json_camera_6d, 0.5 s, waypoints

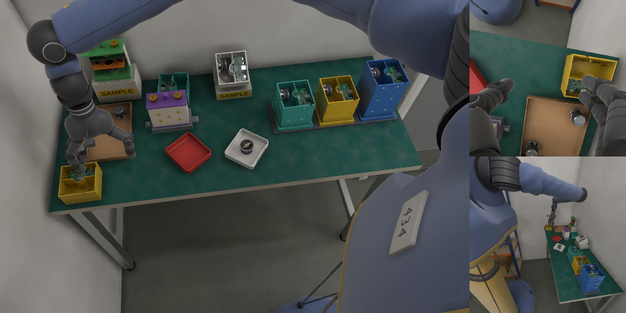R -354 4 1021, 3 64 77, -97 20 -13, 112, tips 0 -68 177, 15 66 178, -15 66 178. Base. Camera 980, -1 -52 -85
{"arm": {"position": [-0.354, 0.004, 1.021], "rotation": [0.240, 0.743, -0.625, -0.970, 0.205, -0.129], "gripper": 0.112, "thumb": [0.000, -0.068, 0.177], "index": [0.015, 0.066, 0.178], "middle": [-0.015, 0.066, 0.178]}, "base": [0.000, 0.000, 0.000]}

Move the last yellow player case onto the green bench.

{"arm": {"position": [-0.447, 0.040, 1.025], "rotation": [0.080, 0.764, -0.640, -0.997, 0.075, -0.035], "gripper": 0.113, "thumb": [0.000, -0.069, 0.177], "index": [0.015, 0.067, 0.178], "middle": [-0.015, 0.067, 0.178]}, "base": [0.000, 0.000, 0.000]}
